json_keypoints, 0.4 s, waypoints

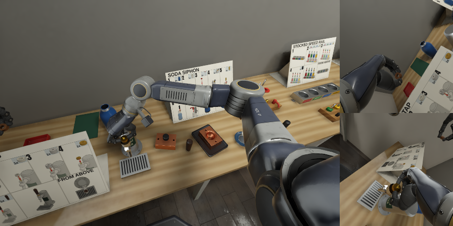R 452 55 219, 0 -1 -100, -14 99 -1, 11, tips 18 28 107, 18 65 108, 6 44 64, -10 41 57, -22 41 52. L 492 363 378, 32 12 -94, -89 39 -25, 14, tips 15 -31 124, 24 -61 125, 6 -60 125, -10 -43 56, -22 -42 51. Base. Head -17 49. Camera 108 -22 726, 63 -20 -75, -30 -95 0
{"right": {"points": [452.1, 56.3, 339.3, 454.5, 39.7, 219.5, 450.2, 70.8, 219.2], "thumb": [17.6, 28.1, 106.6], "index": [18.4, 64.6, 108.0], "middle": [6.3, 44.3, 63.7], "ring": [-9.8, 41.2, 57.2], "little": [-21.6, 41.3, 51.6]}, "left": {"points": [453.9, 348.6, 490.5, 477.0, 370.0, 373.4, 507.5, 356.5, 382.0], "thumb": [15.2, -30.9, 124.5], "index": [23.5, -60.7, 125.0], "middle": [6.4, -60.0, 125.2], "ring": [-10.5, -43.0, 55.6], "little": [-22.1, -42.1, 51.2]}, "base": [0.0, 0.0, 0.000], "head": [-0.302, 0.849]}

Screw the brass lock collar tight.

{"right": {"points": [453.2, 54.3, 338.7, 448.5, 44.6, 218.7, 457.9, 62.2, 218.6], "thumb": [18.0, 36.4, 103.0], "index": [19.5, 54.5, 103.6], "middle": [6.3, 45.0, 62.5], "ring": [-10.8, 43.7, 55.4], "little": [-21.4, 42.0, 51.0]}, "left": {"points": [454.4, 349.0, 490.5, 483.5, 367.6, 375.1, 501.4, 359.7, 380.1], "thumb": [16.5, -42.2, 121.4], "index": [22.4, -54.8, 123.6], "middle": [6.1, -55.4, 123.6], "ring": [-10.7, -43.3, 55.3], "little": [-21.4, -41.2, 51.9]}, "base": [0.2, -0.1, 0.000], "head": [-0.299, 0.848]}
